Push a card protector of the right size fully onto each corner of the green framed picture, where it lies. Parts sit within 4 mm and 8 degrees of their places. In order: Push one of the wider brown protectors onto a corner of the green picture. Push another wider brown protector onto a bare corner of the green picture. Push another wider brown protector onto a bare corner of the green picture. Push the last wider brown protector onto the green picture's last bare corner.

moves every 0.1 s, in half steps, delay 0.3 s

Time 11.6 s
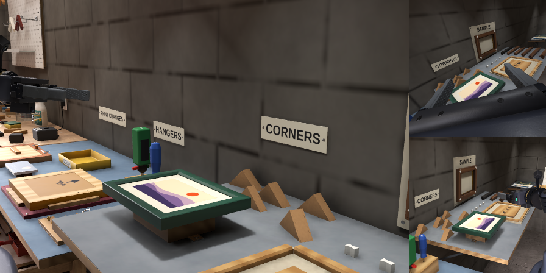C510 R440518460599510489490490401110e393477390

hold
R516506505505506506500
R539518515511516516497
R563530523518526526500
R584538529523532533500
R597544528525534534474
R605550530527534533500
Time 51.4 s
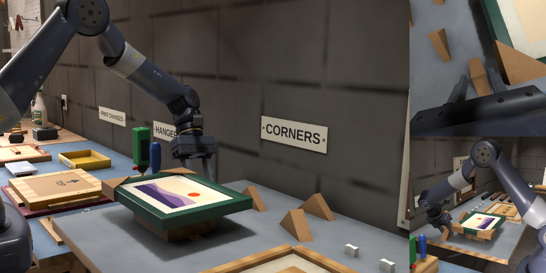C510 R499579509522585453418490443045e434477497

R500498497500500500496
hold
R498498499500500500497
R498498499
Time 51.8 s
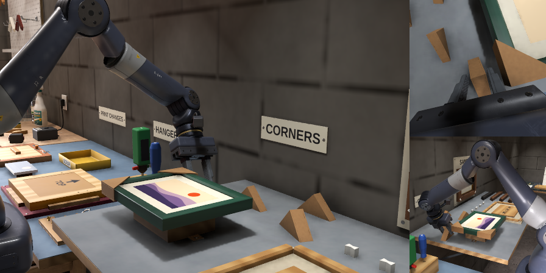C510 R499579509522585452418490443041e434477497

R498498499501500498497
hold
R500498497500500500497
hold
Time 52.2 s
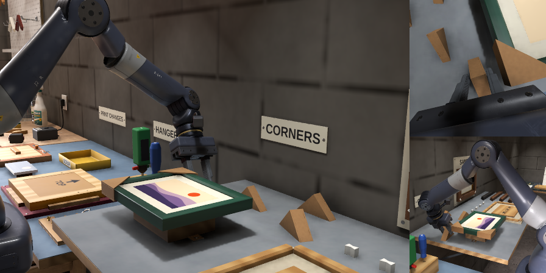C510 R499579509522585453418490443035e433477497

R498500499500500500497
hold
R498498499500500500497
R500498497
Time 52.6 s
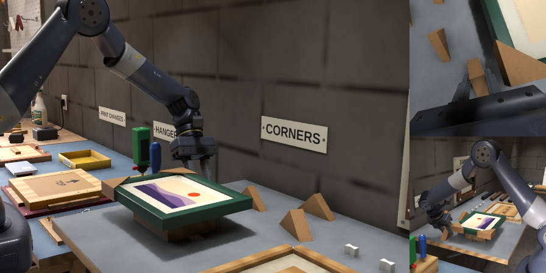C510 R499579509522585453418490443029e433477497

hold
hold
hold
R502466507499498504500
R506432512496498509500
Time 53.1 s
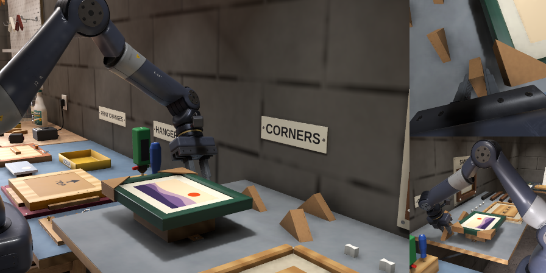C510 R500579509522585453418490443027e434477497

R510406497490498513500
R509400472487500517500
R494408438486500522500
R475430411483500525500
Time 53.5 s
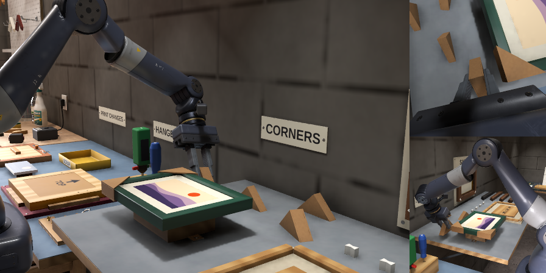C510 R501567510518584450420483443027e432475496

R462454395479500527500
R454474392479502527500
R449488388479502527500
R448500390478502529500
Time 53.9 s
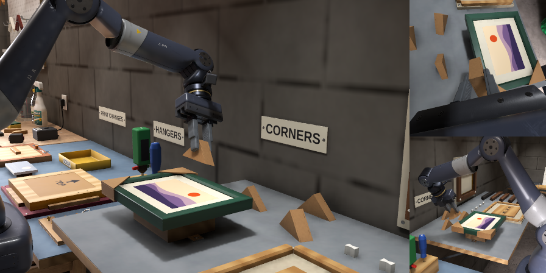C510 R497551493503579439425462446027e430470488

R453516406481502528500
R463532427483500525500
R477542455485500519500
R487542480490500513500
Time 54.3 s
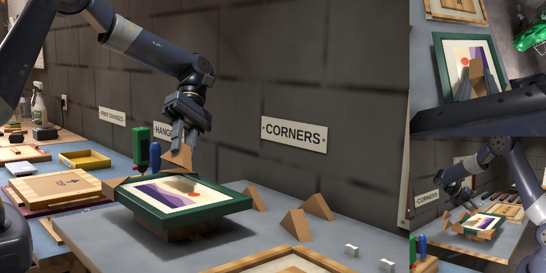C510 R486551470486569429435440454027e430467481

R495526494495500506500
hold
R498500499500500500500
hold
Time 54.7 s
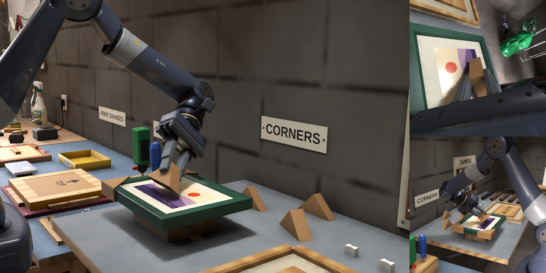C510 R483559464479561424442429459027e435471482

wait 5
R500506500
R500512500500500500508
R500510500
R502502501
